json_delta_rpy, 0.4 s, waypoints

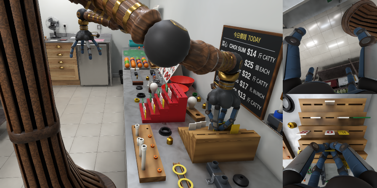R 591 -527 138, 0 0 -100, 35 -94 0, 8, tips 0 -14 180, 13 -1 181, -1 14 181, -15 0 181. L 299 503 278, 0 0 -100, 0 -100 0, 195, tips 0 110 179, 110 0 179, 0 -110 179, -110 0 179. Base. Camera -86 -1006 602, 46 79 -39, 87 -50 2

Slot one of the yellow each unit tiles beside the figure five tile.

{"right": {"position": {"x": 0.3, "y": -0.7, "z": 7.1}, "grip": 0.00, "thumb": {"thumb_x": 0.0, "thumb_y": 11.0, "thumb_z": -8.1}, "index": {"index_x": -18.2, "index_y": 0.9, "index_z": -12.3}, "middle": {"middle_x": 1.0, "middle_y": -18.3, "middle_z": -12.3}, "ring": {"ring_x": 18.2, "ring_y": -0.9, "ring_z": -12.2}}, "left": {"position": {"x": 0.1, "y": 0.3, "z": -0.2}, "rotation": {"roll": -0.1, "pitch": 0.0, "yaw": 0.0}}}
